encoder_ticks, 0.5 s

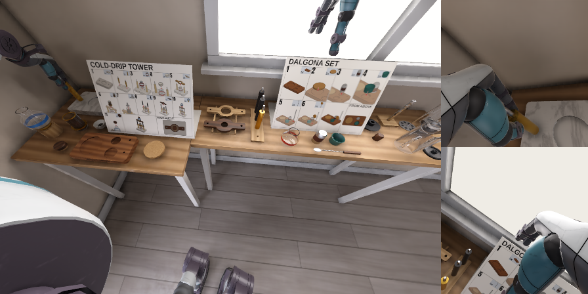R joints 117 38 -61 103 68 -88 40, 781 -77 382, -1 1 -100, 94 34 0, 119, tips 21 -14 152, 30 130 154, 6 130 155. L joints -8 82 39 72 67 -55 28, 561 965 130, -1 0 -100, -69 -72 1, 7, tips 21 -38 153, 24 -75 155, 9 -55 79. Torso joints 380. Base. Camera 219 25 557, 52 19 -83, 35 -94 0
3378,2481,1351,3219,2822,1047,2500,119,21,-14,152,30,130,154,6,130,155,1961,2981,2496,2864,2811,1420,2368,7,21,-38,153,24,-75,155,9,-55,79,380,0,0,2048

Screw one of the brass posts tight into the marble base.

3378,2482,1351,3220,2822,1048,2499,119,21,-14,152,30,130,154,6,130,155,1985,3026,2427,2722,3243,1458,1734,0,23,-48,151,26,-64,152,9,-56,79,380,0,0,2048
